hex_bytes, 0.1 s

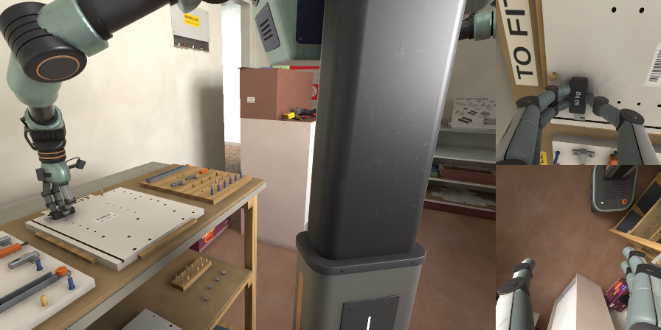R 499 114 943, 0 100 0, -99 0 -17, 126, tips 0 -75 146, 12 74 147, -12 74 147. L -530 341 698, -6 100 4, 88 8 -47, 19, tips 0 18 144, 12 -18 146, -12 -18 146. Base. Camera 393, 0 29 96, 100 0 0

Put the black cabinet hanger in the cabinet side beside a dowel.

80080080080080080000080080080080080080080080080080C7F27A9800800800F668008E788D800733866800740859800800800
